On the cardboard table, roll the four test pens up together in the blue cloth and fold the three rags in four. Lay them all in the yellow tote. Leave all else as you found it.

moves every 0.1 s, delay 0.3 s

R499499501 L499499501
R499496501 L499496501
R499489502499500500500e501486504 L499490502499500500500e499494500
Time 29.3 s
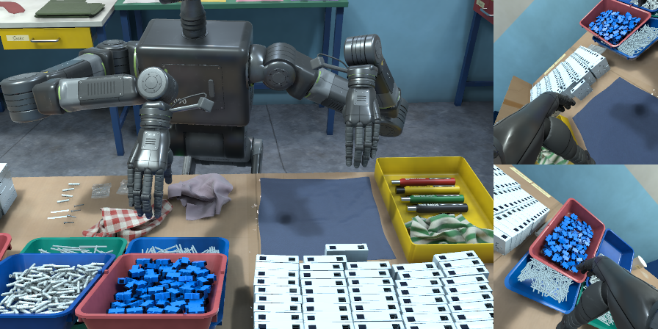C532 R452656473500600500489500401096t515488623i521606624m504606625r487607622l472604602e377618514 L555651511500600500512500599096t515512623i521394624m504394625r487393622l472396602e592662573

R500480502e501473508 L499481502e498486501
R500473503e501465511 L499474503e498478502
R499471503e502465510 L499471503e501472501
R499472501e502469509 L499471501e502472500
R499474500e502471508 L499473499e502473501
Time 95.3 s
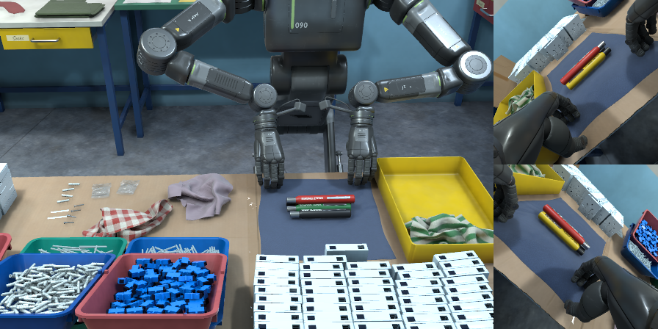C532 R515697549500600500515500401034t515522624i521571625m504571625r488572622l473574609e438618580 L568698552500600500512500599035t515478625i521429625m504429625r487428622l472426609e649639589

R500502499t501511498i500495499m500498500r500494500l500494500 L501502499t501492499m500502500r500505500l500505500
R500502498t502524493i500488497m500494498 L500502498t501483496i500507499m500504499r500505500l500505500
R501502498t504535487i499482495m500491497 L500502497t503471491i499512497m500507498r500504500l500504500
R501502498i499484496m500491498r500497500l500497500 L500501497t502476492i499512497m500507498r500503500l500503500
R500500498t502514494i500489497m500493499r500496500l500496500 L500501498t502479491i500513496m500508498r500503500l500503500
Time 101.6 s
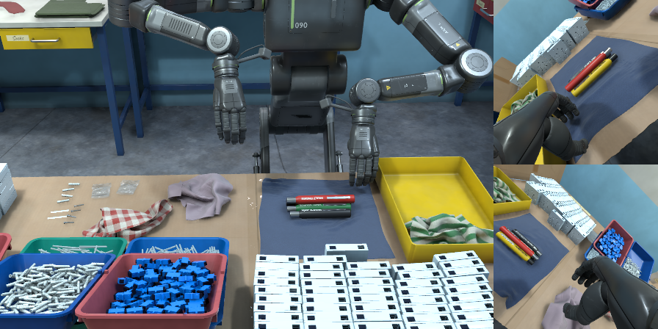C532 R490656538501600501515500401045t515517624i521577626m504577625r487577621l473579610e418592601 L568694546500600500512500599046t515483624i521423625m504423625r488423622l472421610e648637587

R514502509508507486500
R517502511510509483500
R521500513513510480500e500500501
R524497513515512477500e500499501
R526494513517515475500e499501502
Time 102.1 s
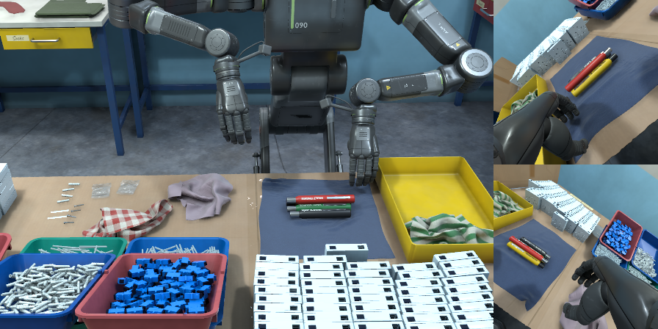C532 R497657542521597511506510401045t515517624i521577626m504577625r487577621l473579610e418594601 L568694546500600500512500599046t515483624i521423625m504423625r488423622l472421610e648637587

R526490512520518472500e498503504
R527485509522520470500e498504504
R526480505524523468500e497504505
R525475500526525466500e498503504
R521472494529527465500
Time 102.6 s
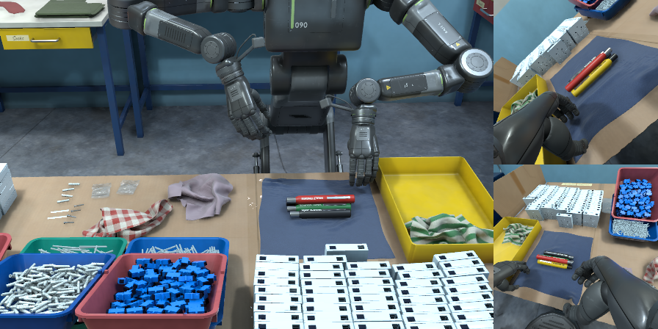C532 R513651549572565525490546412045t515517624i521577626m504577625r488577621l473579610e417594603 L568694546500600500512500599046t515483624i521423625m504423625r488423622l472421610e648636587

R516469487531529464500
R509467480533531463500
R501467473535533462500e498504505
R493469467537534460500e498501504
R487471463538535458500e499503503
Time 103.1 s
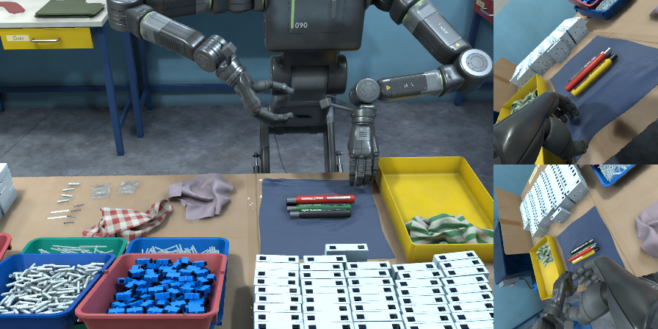C532 R522633541600499495499588453045t515517624i521577626m504577625r488577621l473579610e416597605 L568694546500600500512500599046t515483624i521423625m504423625r488423622l472421610e648637587

R484475461539535457500
R482478461541535453500
R481485464542534451500
R481493468543533449500
R482502474544533447500
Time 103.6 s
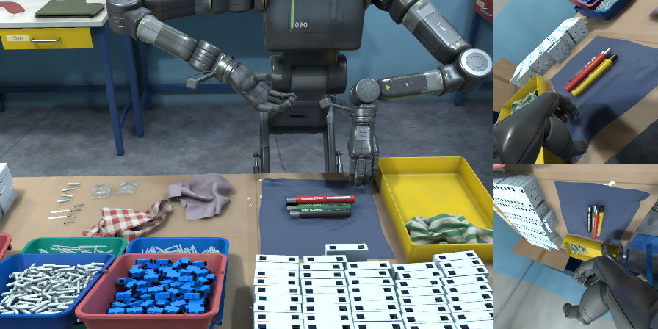C532 R514620521561461431552586498045t515517624i521577626m504577625r488577621l473579610e416599605 L568694546500600500512500599046t515483624i521423625m504423625r488423622l472421610e648636587

R483513482544532448500
R484523491543531451500e508510489
R486531498542532453500e507509489
R489535506540532457500
R493537514538531461500
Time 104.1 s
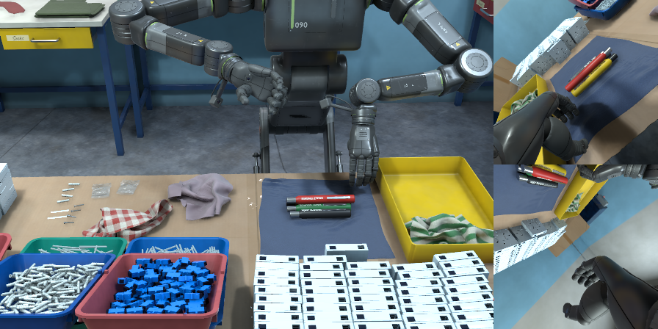C532 R501625508489510401599510490045t515517624i521577626m504577625r488577621l473579610e419605601 L568694546500600500512500599046t515483624i521423625m504423625r488423622l472421610e648636587

R496536521536530465500
R499535527535530469500
R501532530532529474500
R503528531529526479500
R503524531526524483500e506512496
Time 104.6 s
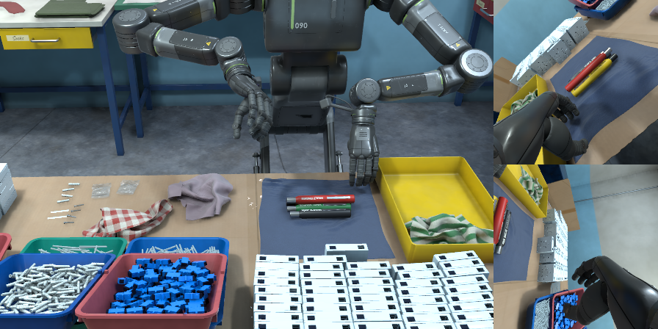C532 R497649519476584451564475427045t515517624i521577626m504577625r488577621l473579610e422610597 L568694546500600500512500599046t515483624i521423625m504423625r488423622l472421610e648637587

R504518530524522486500e506512497
R504515529521519489500
R503511526517516493500
R503509522515513495500
R502505517511510496500
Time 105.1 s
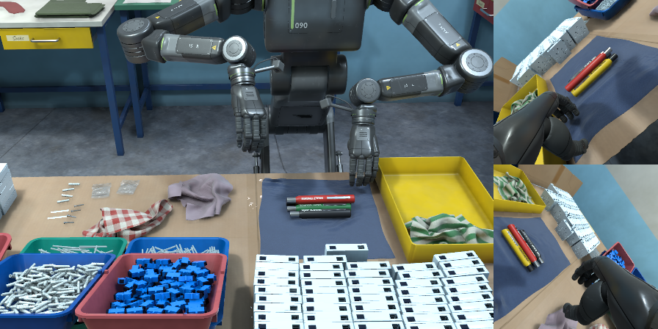C532 R499660534491599494528497404045t515517624i521577626m504577625r488577621l473579610e425615595 L568694546500600500512500599046t515483624i521423625m504423625r488423622l472421610e648636587

R501503512508507498500
R501501508505504499500
R501500503
hold
hold
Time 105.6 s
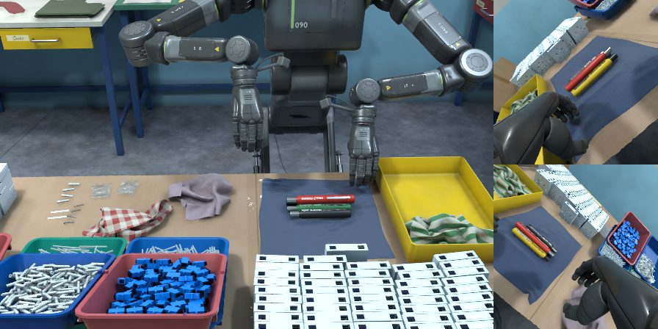C532 R500663543498599514512514402045t515517624i521577626m504577625r488577621l473579610e426617594 L568694546500600500512500599046t515483624i521423625m504423625r488423622l472421610e648636587

hold
R506509504 L501499502501500500500m500501500
R512519507 L501498504503499500500
R516525509 L501498504504499500500
R516524507 L500498504504499500500
R516524508 L500498504504499499500
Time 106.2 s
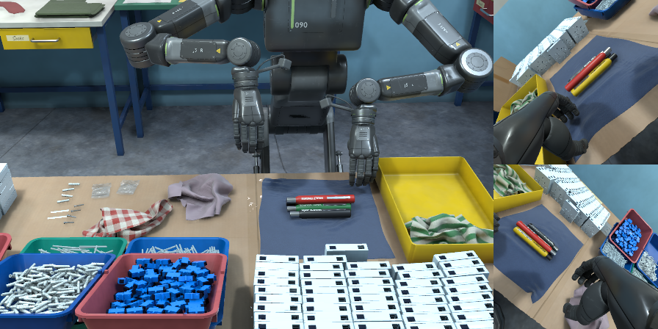C532 R503668545498599514512514402045t515517624i521577626m504577625r488577621l473579610e427619593 L568694547500600502512498599046t515484624i521423625m504423625r488423622l472421610e648636587

R515523508 L501498504504499499500
R515524508 L501498504504499500500
R515523507 L501499504504499500500
R514523508 L500499504504499500500
R513522507 L500499504503499499500
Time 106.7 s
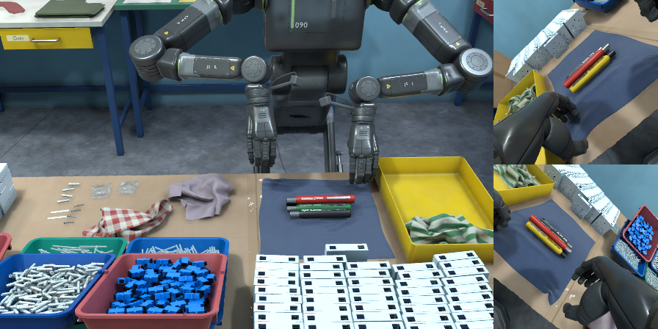C532 R510680548498599514512514402045t515517624i521577626m504577625r488577621l473579610e433628591 L568693549501600509510491599046t515484624i521423625m504423625r488423622l472421610e648636586

R509519505 L500501503502500500500
R504515503 L500502502501500500500
R501512502 L500504501
R500511501 L500504501
R500511501 L500504501
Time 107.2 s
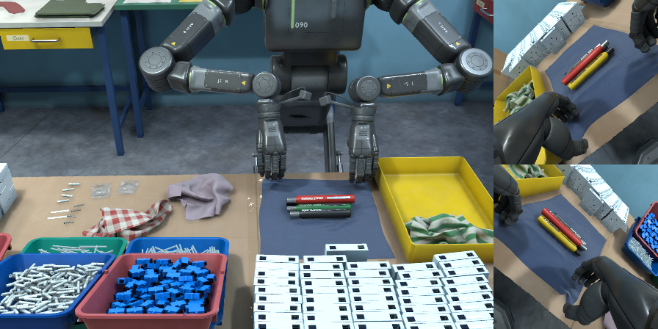C532 R516690550498599514512514402045t515517624i521577626m504577625r488577621l473579610e437635591 L569694551501599514509486599046t515484624i521423625m504423625r488423622l472421610e647636586

R500510501 L500503501
R500506501 L500502501
hold
hold
hold
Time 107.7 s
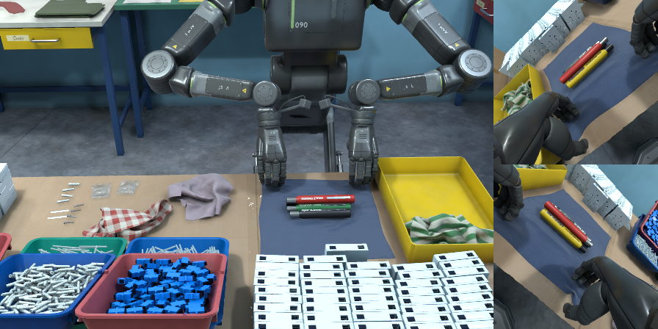C532 R516696550498599514512514402045t515517624i521577626m504577625r488577621l473579610e438637592 L568696551501599514509486599046t515484624i521423625m504423625r488423622l472421610e647637586

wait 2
R500500501 L500500501
R500501501 L500501501
L500502501
R501501501
R501502501 L501501501
L500501501
R500501504i500501500 L500501504
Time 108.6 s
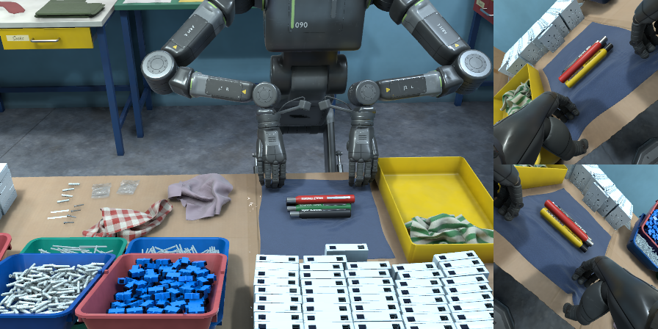C532 R516696551498599514512514402045t515517624i521577626m504577625r488577621l473579610e438637593 L568697551501599514509486599046t515484624i521423625m504423625r488423622l472421610e647637586

R500501507 L500502507
R500501509 L501501509
R499501510 L501501510i500501500
R499500510 L500500510i501502500
R500500510i500498500 L500500510
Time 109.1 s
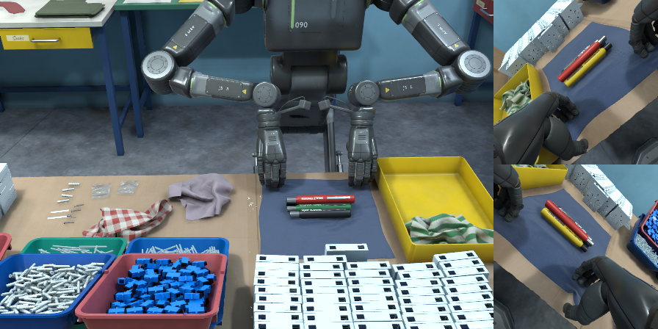C532 R516696552499599513512513402046t515517624i521578625m504577625r487577621l473579610e438638593 L568697552501599513509487599046t515484624i521422625m504423625r488423622l472421610e647638587

R500500510 L500500510i500503500
R500500510i500497499 L500500509i500503500
R500500510 L500500509
R500500509i500497500 L500500509i500503500
R500500509 L500500509
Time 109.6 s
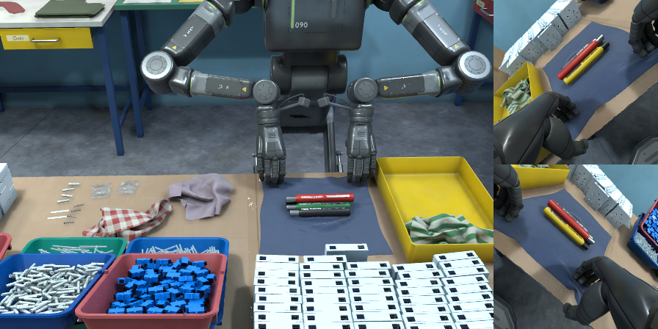C532 R516696556499599513512513402046t515517624i521579626m504577625r488577621l473579610e437638595 L568697557501599513509486599046t515484624i521422625m504423625r488423622l472421610e648639589

R500500509i500500501 L500500508
R500500509i500501500 L500500509i499503500
R500500509m501499500 L500500509
R500500509 L500500509
R499500509 L500500509
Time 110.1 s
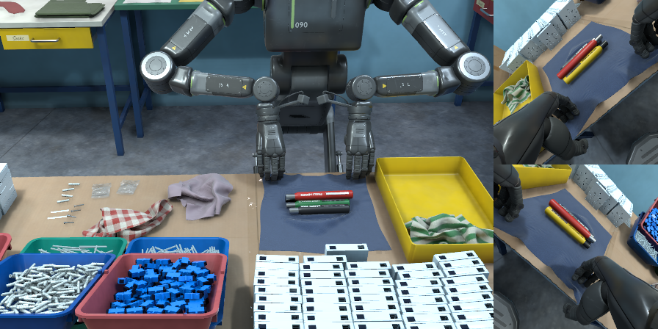C532 R516696560498599513512514402046t515517624i521576626m504578625r488577621l473579610e436639597 L568697561501599514509486599046t515484624i521423626m504423625r488423622l472421610e648640590

R499500509m500498500 L500500509
R500500509 L500500508i500501499
R500500508 L500500508
R500500508 L500500508
L500499505
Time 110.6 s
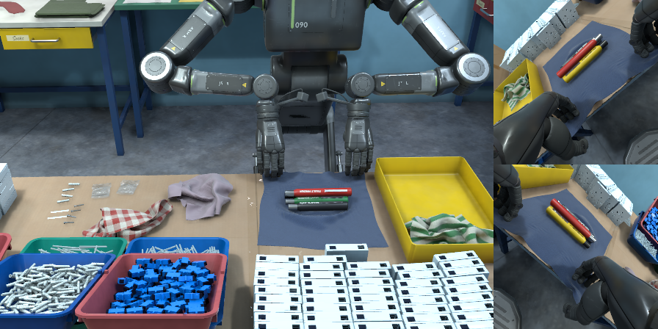C532 R515696565498599513512514402046t515517624i521577625m505578625r487577621l473579610e435640598 L568697566501599514509486599045t515484624i521424625m504423625r488423622l472421610e649641591

Rm499498500 Li500498501
hold
Rm499498500
L500500500
hold
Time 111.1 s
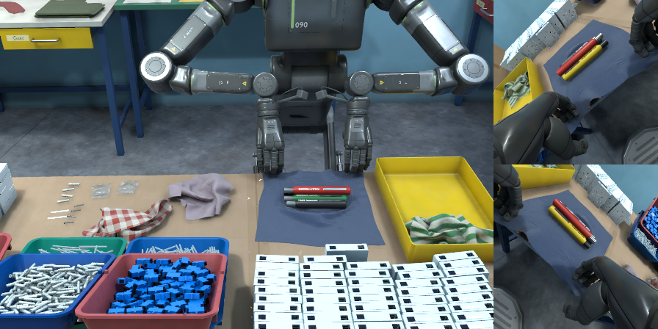C532 R516696567498599514512514402046t515517624i521577625m504577625r488577621l473579610e435640599 L568697568501599514509486599045t515484624i521424625m504423625r488423622l472421610e649641592

Rm500501500 Li501498500
hold
Rm501501500
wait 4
R500496499 L501495498
R500492498 L502491496i500498500
R500490496 L502489494i500499500
R500493496 L502492493i500501500
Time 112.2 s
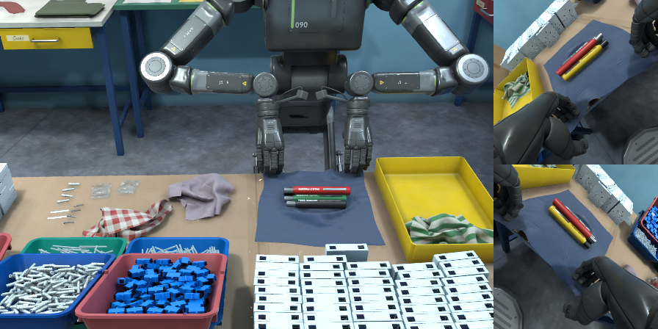C532 R515696567498599514512514402045t515517624i521577625m504576625r488577621l473579610e435640599 L568697568501599514509486599045t515484624i521423625m504423625r488423622l472421610e649641592

R500496495 L502495490
R499498494500501500500 L502498488
R499500494 L501500488
R500502495 L501503491
R500506496 L500506494
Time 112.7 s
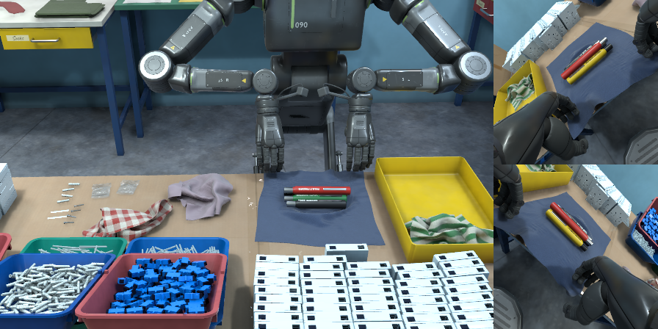C532 R515693565498599514512514402045t515517624i521577625m504577625r488577621l473579610e435639598 L569693564501599514509486599046t515484624i521423625m504423625r488423622l472421610e650639590

R500508498 L501509498
R500507500 L500507500
hold
hold
hold
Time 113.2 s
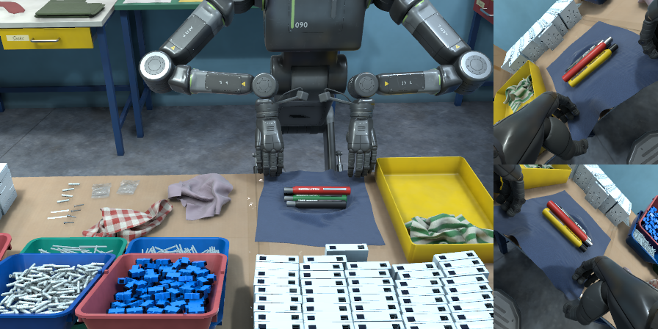C532 R515696563498599514511514402045t515517624i521577625m504577625r488577621l473579610e435639598 L570696560501599514509486599046t515484624i521423625m504423625r488423622l472421610e649640591

R500500501
R500501501 L500501501
R500503501 L500502501
L500503501
R500503501 L500503500
L500503501
R500503502i500501501m499501500 L501503502i499499500
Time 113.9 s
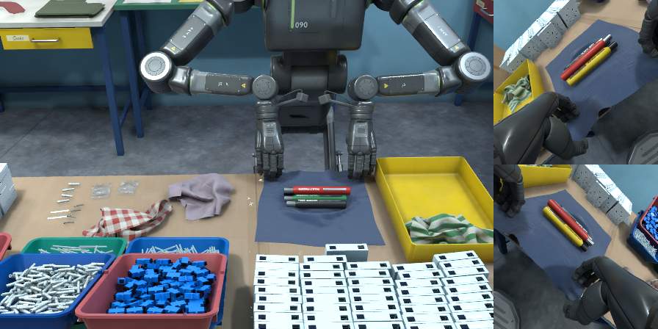C532 R515697563499599513511513401045t515517624i521576625m504576625r488577621l473579610e435640598 L569697560501599514509486599045t515484624i521423625m504423625r488423622l472421610e649640591

R500503503 L501503505m500499500
R500503505 L501503507
R500503506 L501502508
R500503506m501500500 L501503508
R499503505 L501503508
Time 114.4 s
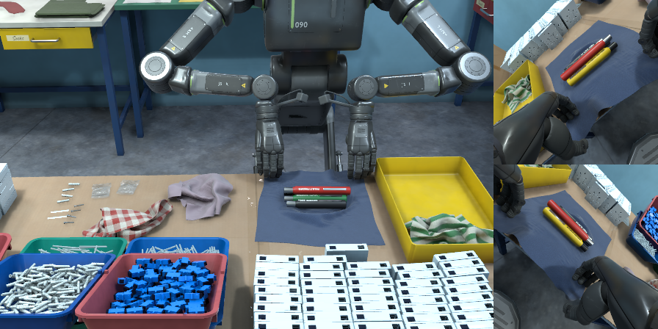C532 R515696563499599512511512401046t515517624i521577626m503577625r488577621l473579610e435640599 L569697561501599513509487599046t515484624i520422625m504423625r488423622l472421610e649640591

R499503505i501498500 L500502509i501503500
R499503506i501497500 L500502509
R500503506 L500503508i501504500
R500503506i500496499 L501502508i500505500
R500502506 L501502508
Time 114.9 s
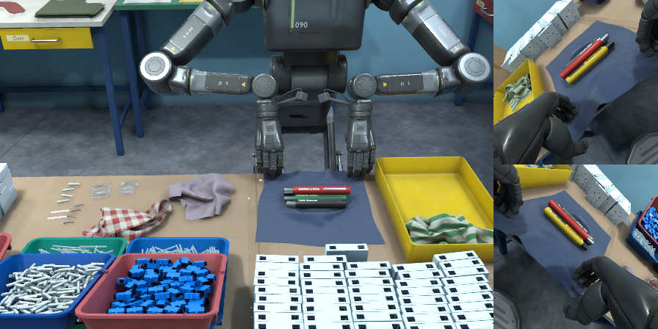C532 R515696565499599512511512401047t515517624i521579626m504577625r488577621l473579610e435640600 L569697564501599513509487599047t515484624i521420625m504423625r488423622l472421610e650641592

R499502506 L501502508i500505500
R499502505i500497500 L501502507i500504500
hold
R500502502 Li500504500
R500503502i499499500 L501503502
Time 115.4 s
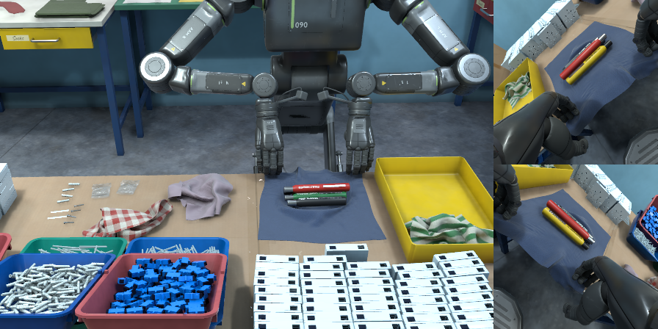C532 R515697567499599513511513401045t515517624i521576625m504577625r488577621l473579610e435640600 L569697567501599513509487599046t515484624i521423625m504423625r488423622l472421610e650642593

Rm499500500
Rm499500501
Ri500500501
Li499503500
hold
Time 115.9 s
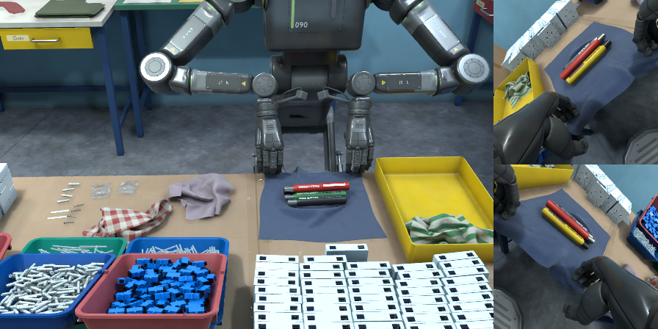C532 R515697567499599513511513401045t515517624i521576625m504577625r487577621l473579610e435641600 L569697567501599513509487599046t515484624i521424625m504423625r488423622l472421610e650642594

Li499502500
L501503502
Ri501501500
Rm500501500
Li500502500
R499504502499499500500m501501500 L502503503499501500500
R498504504494498500500i500501499 L502503505493502500500
R498505506489498499500i500502500 L503503508488502500500
R498505507486497498500 L503503509486502501500
R499504507485497498500m500500501 L502503507485502501500
